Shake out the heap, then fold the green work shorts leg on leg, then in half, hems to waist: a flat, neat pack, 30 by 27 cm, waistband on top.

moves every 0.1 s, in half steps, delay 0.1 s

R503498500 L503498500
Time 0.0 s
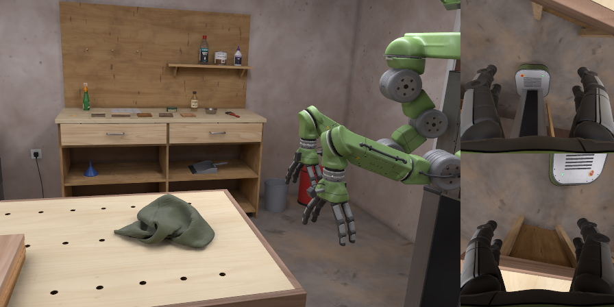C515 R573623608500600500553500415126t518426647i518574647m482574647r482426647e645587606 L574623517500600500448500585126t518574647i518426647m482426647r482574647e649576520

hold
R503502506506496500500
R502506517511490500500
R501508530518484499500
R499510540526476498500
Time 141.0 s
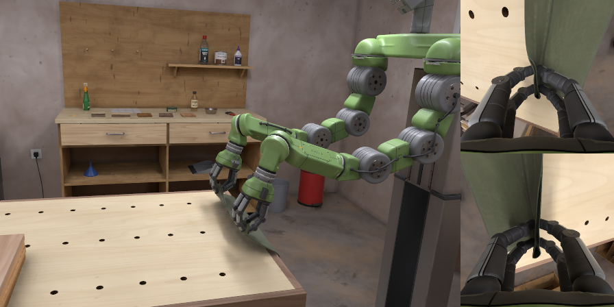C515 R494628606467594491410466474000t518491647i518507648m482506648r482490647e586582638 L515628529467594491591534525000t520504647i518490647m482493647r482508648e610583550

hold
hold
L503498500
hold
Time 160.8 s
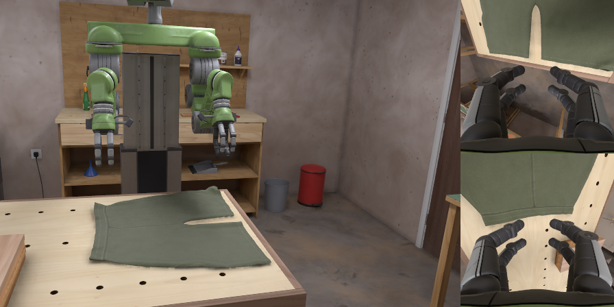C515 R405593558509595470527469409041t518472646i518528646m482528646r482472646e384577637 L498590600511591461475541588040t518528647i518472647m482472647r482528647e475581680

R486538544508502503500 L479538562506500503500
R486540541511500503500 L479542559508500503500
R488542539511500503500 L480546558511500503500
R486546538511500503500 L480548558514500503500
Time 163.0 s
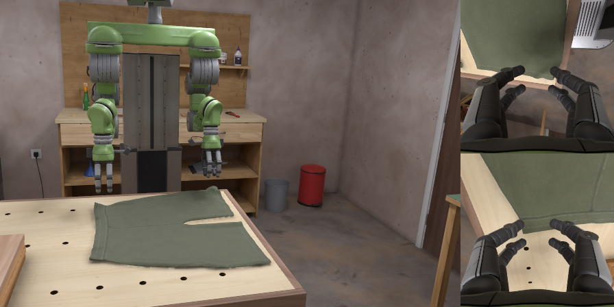C515 R397621580502600491527491404041t518472646i518528646m482528646r482472646e379585656 L486622633505598480473521594040t518528647i518472647m482472647r482528647e465587716

R500504500503500500500 L501504501503500500500
R496512498 L501510501506500500500e502508490
R494520497504500502500e500506497 L503518500507500502500e502514484
R494526497506500503500e502506493 L501524499508500503500
R494528497504500502500 L503526500511500503500
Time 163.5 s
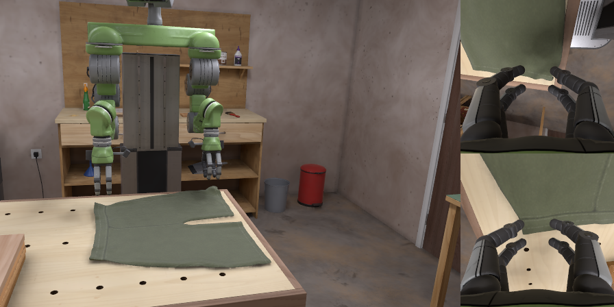C515 R397624580502600493527493404041t518472646i518528646m482528646r482472646e379586655 L487624633505598483473518595040t518528647i518472647m482472647r482528647e466588714

R494530497506500500500 L503528500511500503500
R494528497506500500500 L503528500510500502500
R496528498504500502500 L501530501510500502500
R497528500504500502500 L501530501510500504500
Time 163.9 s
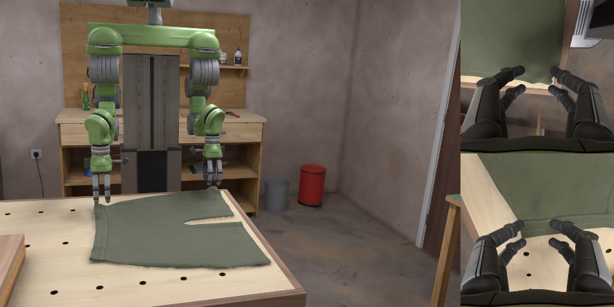C515 R396630579501600498527497404041t518472646i518528646m482528646r482472646e379587654 L487630633503600491473509596040t518528647i518472647m482472647r482528647e466589710

R499530501 L500528500508500503500
R500528500501500501500 L500530500507500502500
R501528501 L500530500506500500500
R499520501 L500524500504500502500
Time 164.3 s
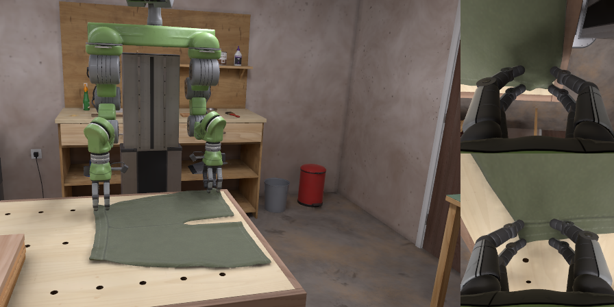C515 R395637579500600500527500404041t518472646i518528646m482528646r482472646e379590653 L487637633501600498473502596040t518528647i518472647m482472647r482528647e467590707

R499514501 L499516501
hold
hold
hold
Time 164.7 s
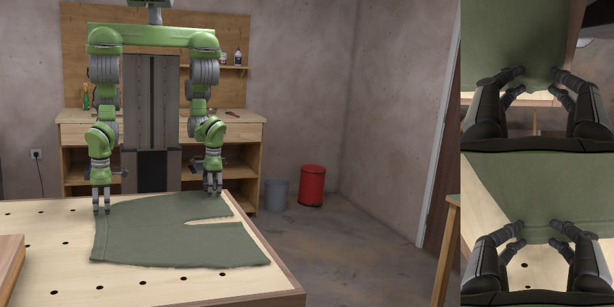C515 R395640579500600500527500404040t518472646i518528646m482528646r482472646e379591653 L487640633500600500473500596040t518528647i518472647m482472647r482528646e467591706

R501504501t500502500i500498500m500498500r500502500 L500506500t500497500i500503500m500503500r500498501
Rt500505500i500496500m500496500r500504500 L500508500t500495500i500505500m500505500r500496500
R499504501 Lt500495500i500505500m500505500
Rt500505500i500496500m500496500r500504500 Lt500495500i500505500m500505500
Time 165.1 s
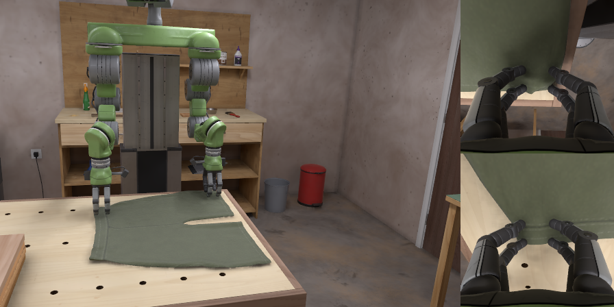C515 R395640579500600500527500404036t518475646i518527646m482526646r482474646e379591653 L487640633500600500473500596034t518524647i518475647m482475647r482527646e467591706

R500504500t500505500i500496500m500496500r500504500 Lt500495500i500505500m500505500r500496501
Rt500505500i500496500m500496500r500504500 Lt500495500i500505500m500505500
Rt500505500i500496500m500496500r500504500 Lt500495500i500505500m500505500r500496501
Rt500505500i500495500m500495500r500504500 Lt500495500i500505500m500505500r500496500
